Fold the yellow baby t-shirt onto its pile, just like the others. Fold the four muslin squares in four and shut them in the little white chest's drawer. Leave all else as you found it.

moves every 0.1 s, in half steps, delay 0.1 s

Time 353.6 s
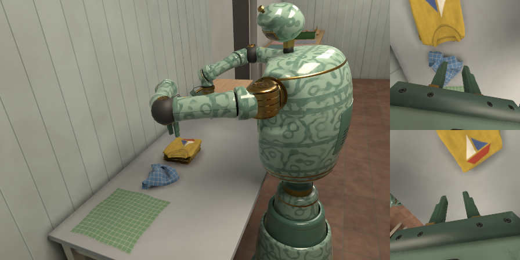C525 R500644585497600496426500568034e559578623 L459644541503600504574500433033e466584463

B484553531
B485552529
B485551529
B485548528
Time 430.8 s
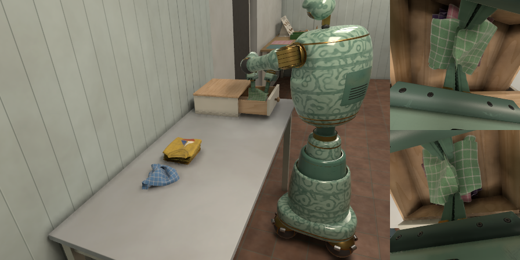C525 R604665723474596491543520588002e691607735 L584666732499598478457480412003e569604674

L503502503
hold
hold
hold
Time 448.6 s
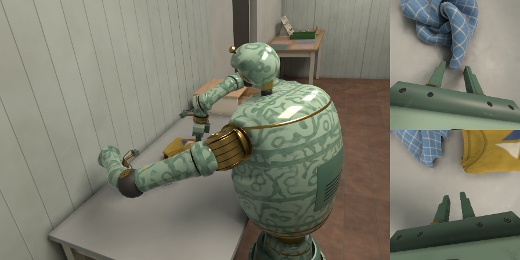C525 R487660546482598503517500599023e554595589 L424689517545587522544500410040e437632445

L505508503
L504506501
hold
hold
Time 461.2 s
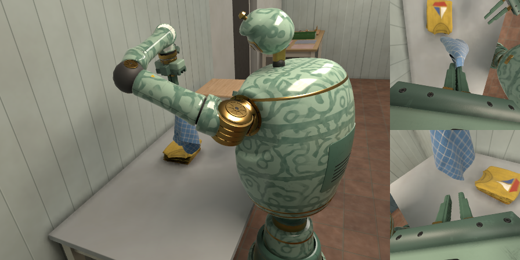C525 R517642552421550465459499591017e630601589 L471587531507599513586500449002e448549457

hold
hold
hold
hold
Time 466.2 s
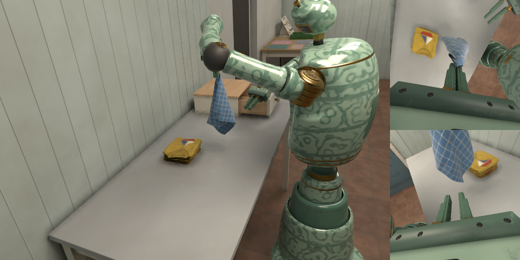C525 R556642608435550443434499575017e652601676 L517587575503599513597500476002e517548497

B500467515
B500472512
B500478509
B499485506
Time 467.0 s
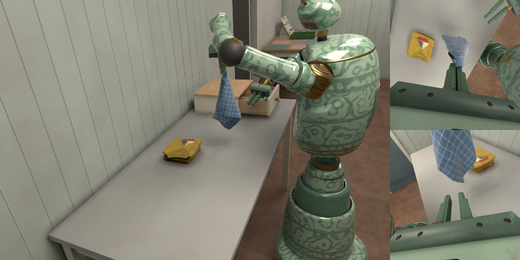C525 R560642617437550440431499572017e653601690 L523587582503599514598500481002e526548504

hold
hold
hold
hold
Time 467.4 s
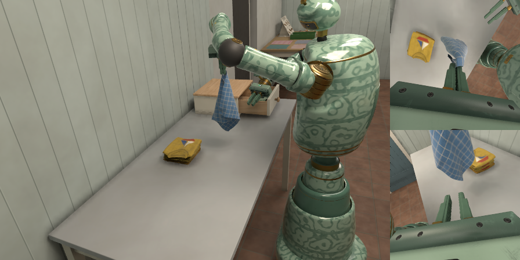C525 R559642617437550440431499572017e653601690 L523587582503599514598500481002e526548504

hold
hold
hold
hold
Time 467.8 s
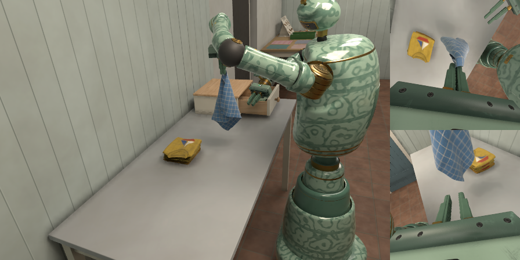C525 R559642617437550440431499572017e653601690 L523587582503599514598500481002e526548504

hold
hold
hold
hold
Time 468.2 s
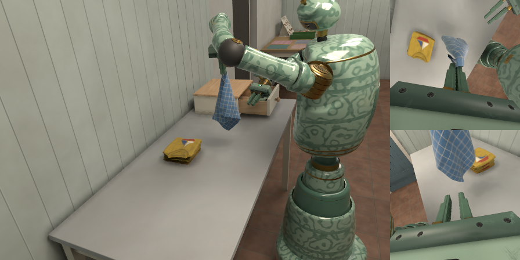C525 R559642617437550440431499572017e653601690 L523587582503599514598500481002e526548504

hold
hold
hold
R499498496500504500500 L501500502500490500500
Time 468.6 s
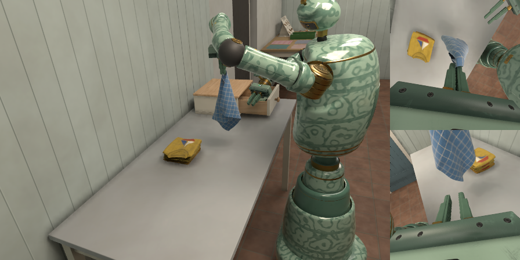C525 R559642617437550440431499572017e653601690 L523587582503599514598500481002e526548504

R496496493499506498500 L499500502500482500500
R494496491501508498500 L499500504500478500500
R492498492501510498500 L499500504500476500500
R491496490500510500500 L499500504500474500500
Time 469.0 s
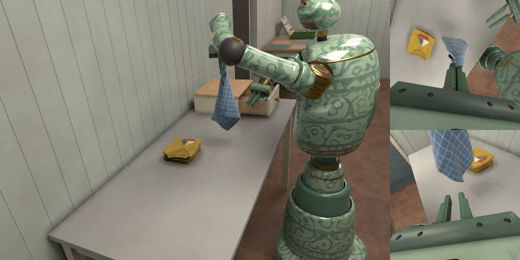C525 R558641616435551444434500575017e651604689 L522587583501599514600500493002e527547505

R493494489500510500500 L499498504498472501500
R493496489501512498500 L500498506498470501500
R491496490501512498500 L500500508500470500500
R491494490499512498500 L498500507500468500500
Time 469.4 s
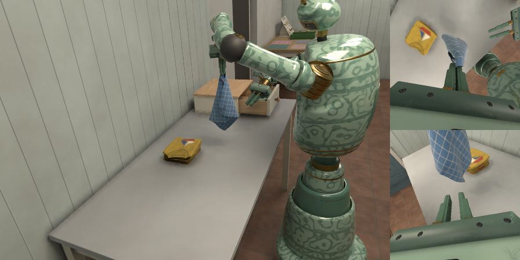C525 R556641614431552449441500580017e649608688 L522587584498599512599500514002e529544506

R491494490499512498500 L498500507499466498500
R491496488501514498500 L500500508499466498500
R491496488501514498500 L500500508500464500500
R489496489501514498500 L500500508500464500500
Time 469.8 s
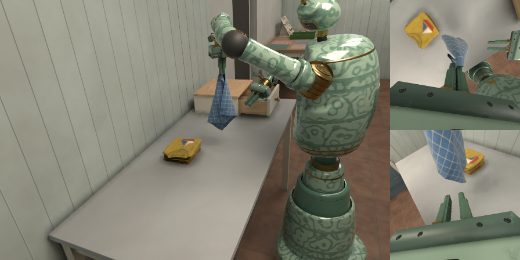C525 R554640611428553456448501586017e646613685 L522587586496599511593499537002e530541509

R489494489500514500500 L498498509498464501500
R491494490500512500500 L500498508498470501500
R494496493500510500500 L500500506500476500500
R496496495501508498500 L501500504500480500500
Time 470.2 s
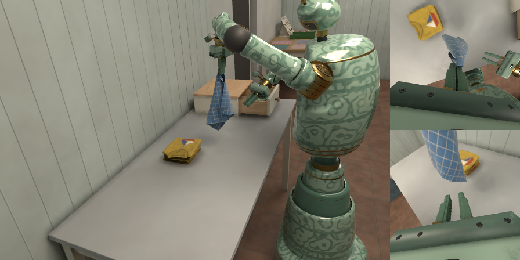C525 R552639609424554463457501590017e642617683 L522587588494599509580500560002e533538511

R496496493501508498500 L499500504500480500500
R494496493500508500500 L499498504500480500500
R496498493500508500500 L502498506500480500500
R496498493501506498500 L502498506500480500500
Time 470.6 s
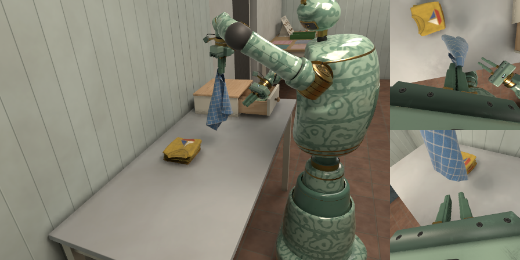C525 R551638608423555468463501593017e639620681 L521587589493599508571500571002e534536513

R496496493501506498500 L501500504500480500500
R495496495500508500500 L499500504500480500500
R495498495500508500500 L500500506500480500500
R496498493499508498500 L502498506500480500500
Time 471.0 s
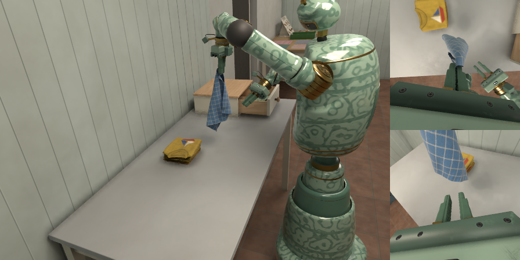C525 R549638607422555472467501594017e635622679 L521587590492599507561500579002e536534515

R496496495499506498500 L501498504500480500500
R498496494500504500500
L501500502500496500500
hold
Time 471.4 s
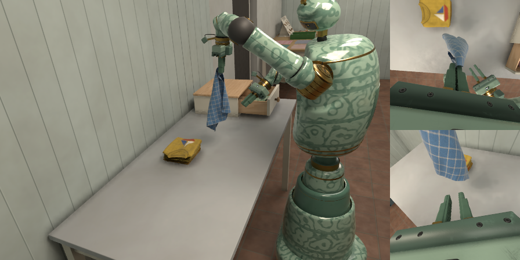C525 R549637606421556475471501596017e633624677 L521587591491599506552500585002e537533516

R500500500
hold
hold
hold
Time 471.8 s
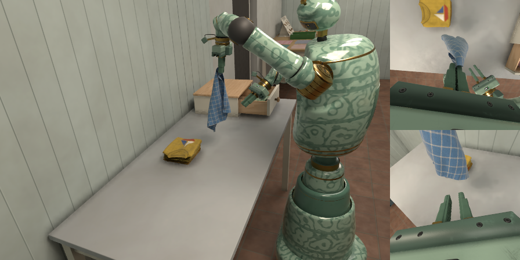C525 R549638606421556475471501596017e633624677 L521587591491599506552500586002e537533517

R499498498502502499500 L502498501500492500500
R497498497501506498500 L503498503500482500500
R496498495501508498500 L502498506500480500500
R495498495 L500498506500480500500
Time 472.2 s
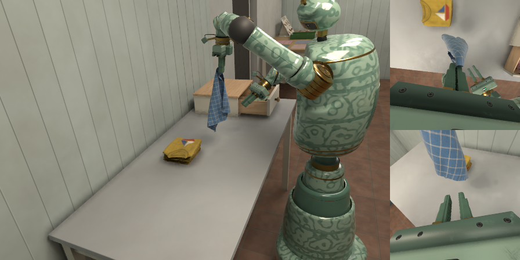C525 R548637606421557478474501596017e631625675 L521587592491599505543500590002e538532518

R494498493500506500500e483504490 L500498506500480500500
R496498495500508500500 L502498506500480500500e502500514
R496496493500508500500 L502498506500480500500
R496496493499506498500 L502500506500480500500e499504511
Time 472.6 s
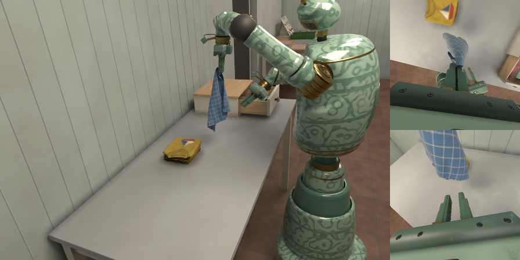C525 R547637604420557481478501597017e627626673 L521587593491600503532500595002e539531520

R496496495501506498500 L502500508500480500500
R496498495502506499500 L502500508500480500500e499506511
R496498495500508500500 L502498506500480500500e496508509
R494498493499508498500 L500498506500478500500
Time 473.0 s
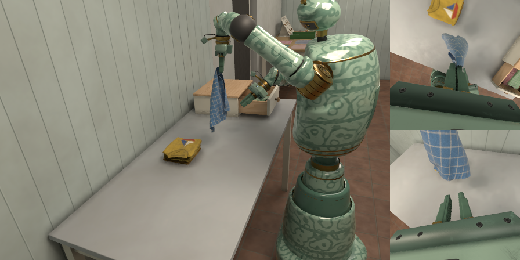C525 R546637603420558485482501598017e624628670 L522587595491600502517500598002e538533523

R494496491501508498500 L501498510502472499500
R494496491501510498500 L504500514500466500500e505500519
R494496491499512498500 L504500514500464500500e499508521
R491496490499514498500 L502500514500464500500e499510519
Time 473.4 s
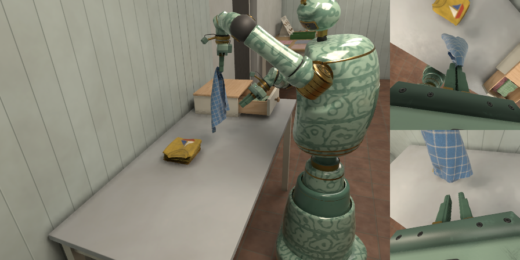C525 R545636602420559491489501599017e619630666 L522587597491600500496500600002e539533526

R491496490501512498500 L502498514502466499500e499510519
R494494491502512499500 L504498514502466499500e503504520
R494494493502512499500 L504500514500468500500e503506520
R495496491499510498500 L503498512500468500500e502506522
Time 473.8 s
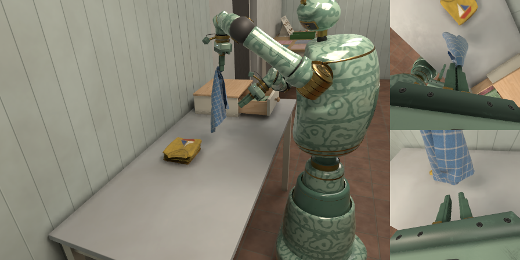C525 R543635600420560499499500600017e614633659 L522587601492600498468499595002e540534531

R495496491499510498500 L503500512500470500500
R494496493500510500500 L501498512500472500500
R494496493502508499500 L503498512500474500500
R496498493501508498500 L503498512502476499500e504502515
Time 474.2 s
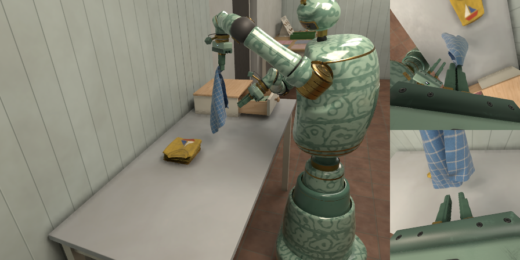C525 R541634598421561505506500600017e611635654 L523587603493600496449500586002e542534535

R498498492499508498500 L503500510502476499500e497510511
R496498495500508500500 L502500508500478500500e497512513
hold
L501498502500496500500
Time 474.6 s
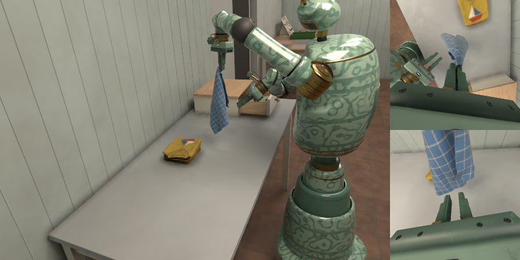C525 R540634597422562509511500599017e609637649 L523587605494600495438500578002e541536537

hold
R501498498
hold
hold
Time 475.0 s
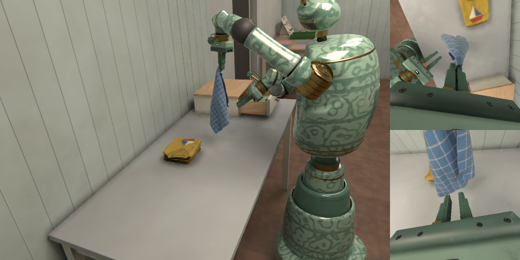C525 R540634597422561509511500599017e609637649 L523587605494600496437500578002e541536537

hold
hold
hold
hold
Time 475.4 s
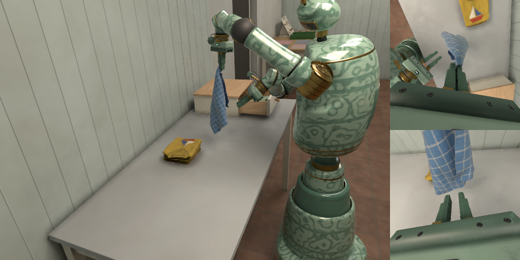C525 R540634597422561509511500599017e609637649 L523587605494600496437500578002e541536537

hold
hold
hold
hold
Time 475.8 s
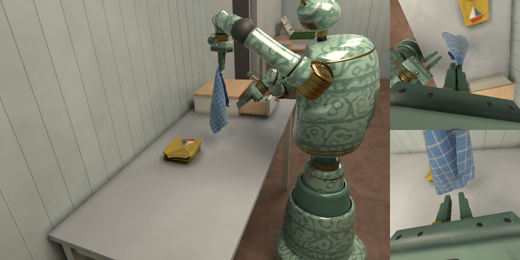C525 R540634597422561509511500599017e609637649 L523587605494600496437500578002e541536537

hold
hold
hold
hold
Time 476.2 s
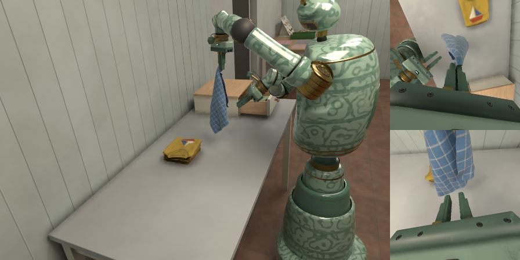C525 R540634597422561509511500599017e609637649 L523587605494600496437500578002e541536537

hold
hold
hold
hold
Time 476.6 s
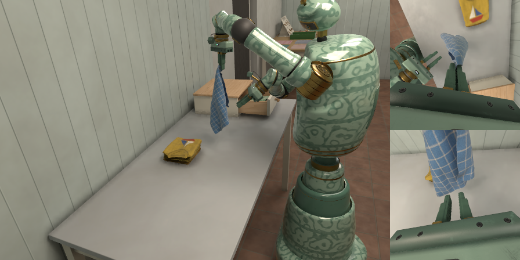C525 R540634597422561509511500599017e609637649 L523587605494600496437500578002e541536537

hold
hold
hold
hold
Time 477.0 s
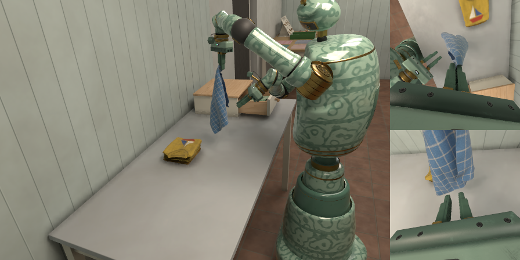C525 R540634597422561509511500599017e609637649 L523587605494600496437500578002e541536537

hold
hold
R500500500500502500500
R496498501500508500500
R492496502500518500503e491510467
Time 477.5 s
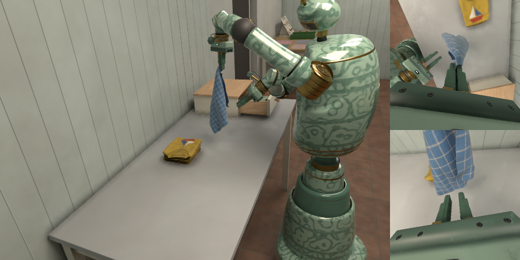C525 R540634597422561510513500599017e609638648 L523587605494600496437500578002e541536537

R490494503500524500500
R488494503500528500500
R486494504500532500500 L502500499
R486492504500534500500
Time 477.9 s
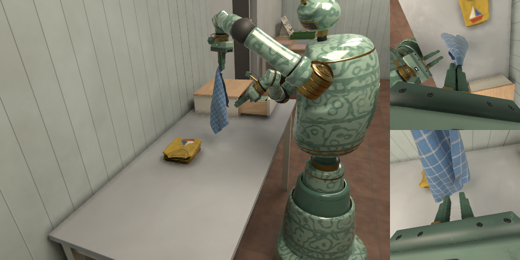C525 R537633598426562528535500594020e607642635 L523587605494600495437500578002e541536537

R486492504501534502500
R489492505501534502500
R491492505501534502500
R490492503501530502503e500506425
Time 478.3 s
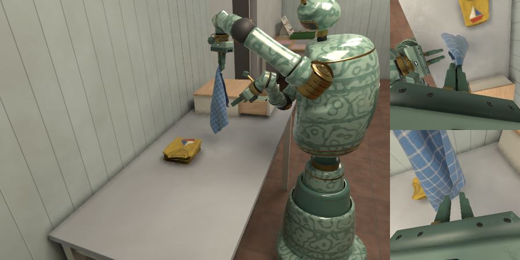C525 R535631599434561543554500584020e605644619 L523587605494600496437500578002e541536537

R490494503502526501500e498500440
R494496502500522500500e493494460
R498496501500512500500
hold
